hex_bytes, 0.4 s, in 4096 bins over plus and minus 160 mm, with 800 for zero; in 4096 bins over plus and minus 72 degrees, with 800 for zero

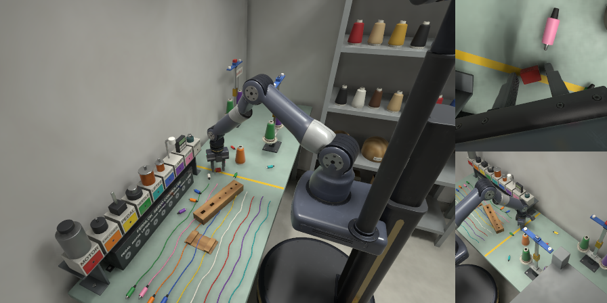R -68 816 1020, 0 100 0, 98 0 21, 44. Base. Camera 830, -1 57 82, 100 2 0

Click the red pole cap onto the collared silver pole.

7FE7FE7F97FC7FD800FFF800800800
